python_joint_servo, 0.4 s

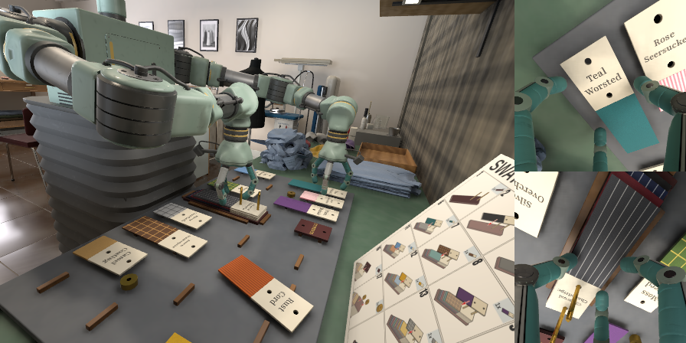R joints 77 10 -90 107 -140 113 150, 395 27 49, -1 -2 -100, 0 100 -2, 57, tips 0 -40 147, 29 20 146, -29 20 145. L joints 81 37 -91 67 -124 97 -89, 603 295 38, 0 0 -100, 0 -100 0, 90, tips 0 53 147, 46 -27 146, -46 -26 147. Torso joints 345. Base. Camera 693 -481 330, -39 86 -34, 90 44 8
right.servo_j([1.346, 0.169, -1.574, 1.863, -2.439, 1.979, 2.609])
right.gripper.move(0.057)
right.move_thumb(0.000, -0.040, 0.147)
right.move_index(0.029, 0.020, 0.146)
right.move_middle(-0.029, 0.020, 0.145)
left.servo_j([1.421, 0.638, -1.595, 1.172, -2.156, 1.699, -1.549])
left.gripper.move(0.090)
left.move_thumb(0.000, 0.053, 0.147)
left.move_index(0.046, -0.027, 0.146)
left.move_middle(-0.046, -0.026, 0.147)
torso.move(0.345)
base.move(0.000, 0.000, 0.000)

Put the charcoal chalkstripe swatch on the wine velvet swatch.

right.servo_j([1.363, 0.170, -1.563, 1.872, -2.426, 1.992, 2.609])
right.gripper.move(0.092)
right.move_thumb(0.000, -0.054, 0.147)
right.move_index(0.047, 0.027, 0.147)
right.move_middle(-0.047, 0.027, 0.147)
left.gripper.move(0.053)
left.move_thumb(0.000, 0.033, 0.147)
left.move_index(0.029, -0.016, 0.147)
left.move_middle(-0.028, -0.016, 0.147)
